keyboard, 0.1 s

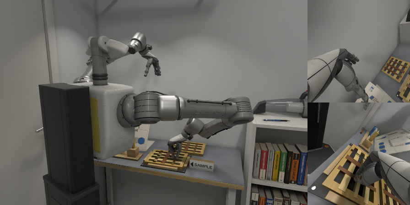R 119 565 1179, 2 100 2, -94 1 35, 0, tips 17 43 134, 19 53 135, 7 47 75, -11 43 66. L -6 100 1411, 0 100 0, -65 0 -76, 104, tips 9 10 133, 25 -112 135, 6 -113 135, -11 -113 131. Base. Camera 602, 0 20 98, 100 1 0

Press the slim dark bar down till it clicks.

R> d1 f1 s1 thumb -1 -4 2 index -1 3 2 ring 0 1 -1 L> f1 w1
